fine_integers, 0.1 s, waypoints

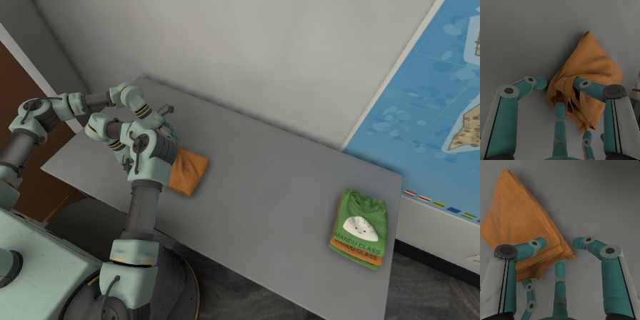R 432 90 51, 5 -39 -92, -29 88 -38, 49, tips 0 -33 146, 28 16 147, -28 16 147. L 580 81 51, -5 -59 -80, -23 -78 59, 49, tips 0 33 146, 28 -17 146, -28 -16 146. Base. Camera 146 -418 888, 49 21 -85, 43 -90 3
43201,8966,5060,4601,-30366,6208,4889,0,-3262,14650,2812,1613,14673,-2780,1644,14660,58017,8059,5076,24833,-3103,309,4916,0,3268,14634,2835,-1650,14623,-2797,-1607,14646,0,0,0

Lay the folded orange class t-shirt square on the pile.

42934,10001,5795,4612,-30746,5037,4937,0,-3196,14631,2885,1618,14592,-2796,1702,14640,58225,9307,5860,25808,-3195,174,4980,0,3274,14622,2810,-1648,14641,-2787,-1587,14652,-6,-66,-2
